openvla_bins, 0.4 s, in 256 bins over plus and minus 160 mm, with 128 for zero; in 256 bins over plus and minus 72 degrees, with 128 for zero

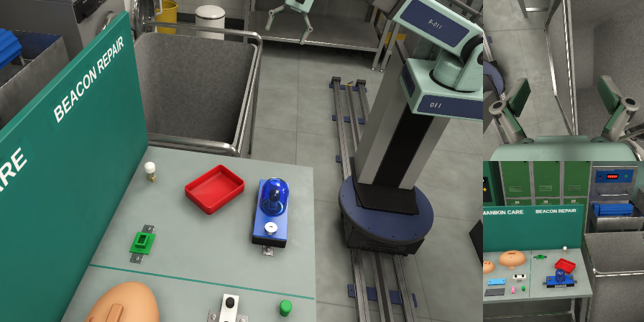R 126 -367 1076, -35 82 45, -93 -36 -8, 96. Camera 651, 6 -73 -68

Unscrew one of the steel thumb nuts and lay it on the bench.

126 139 116 126 128 129 255
